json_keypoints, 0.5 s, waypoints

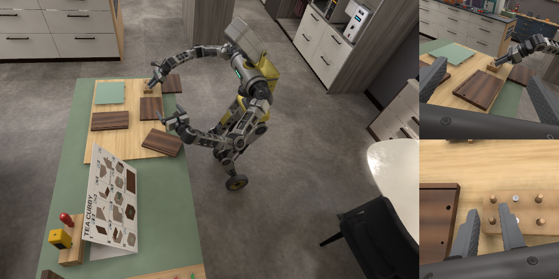R 606 -257 934, 70 7 -71, 9 -100 0, 25. L 573 198 1136, 25 -97 -7, -97 -25 0, 100. Base. Camera 737 1092 2019, -27 -58 -77, -95 30 11
{"right": {"points": [521.1, -265.7, 1019.1, 603.4, -235.2, 934.3, 607.7, -279.7, 934.2]}, "left": {"points": [543.2, 313.5, 1144.8, 515.2, 182.5, 1136.2, 631.6, 212.9, 1136.4]}, "base": [0.0, 0.0, 0.000]}

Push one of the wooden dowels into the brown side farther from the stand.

{"right": {"points": [520.6, -266.2, 1009.0, 603.1, -235.2, 924.5, 607.8, -279.7, 924.6]}, "left": {"points": [543.2, 313.9, 1145.7, 515.2, 182.9, 1137.1, 631.6, 213.3, 1137.3]}, "base": [0.3, 0.0, 0.000]}
